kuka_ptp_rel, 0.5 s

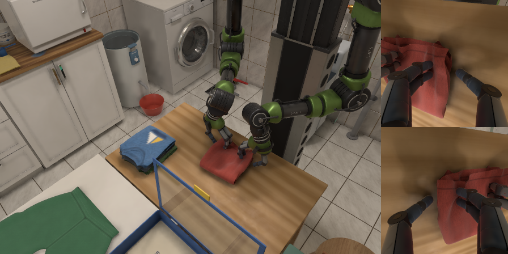R joints -31 -16 109 -21 -103 -66, 318 -81 26, -3 29 -96, -7 95 29, 43, tips 0 -30 145, 12 30 147, -12 30 147. L joints -35 -15 108 -18 -107 -54, 312 62 25, 2 -29 -96, -8 95 -29, 43, tips 0 30 145, 12 -30 147, -12 -30 147. Torso joints 710. Base. Camera 955 408 909, -49 -52 -70, -68 73 -5

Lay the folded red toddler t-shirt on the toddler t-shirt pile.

R: PTP_REL {A1 -0.53, A2 0.08, A3 0.11, A4 0.07, A5 -0.35, A6 0.45}
R: GRIP(21.6)
R: SET_thumb({thumb_x 0.0, thumb_y 16.6, thumb_z -4.5})
R: SET_index({index_x 0.0, index_y -11.8, index_z -3.0})
R: SET_middle({middle_x 0.0, middle_y -11.9, middle_z -3.0})
L: PTP_REL {A1 -0.34, A2 0.23, A3 -0.04, A4 0.06, A5 -0.28, A6 0.28}
L: GRIP(21.3)
L: SET_thumb({thumb_x 0.0, thumb_y -15.5, thumb_z -4.4})
L: SET_index({index_x 0.0, index_y 12.1, index_z -3.0})
L: SET_middle({middle_x 0.0, middle_y 12.1, middle_z -3.0})
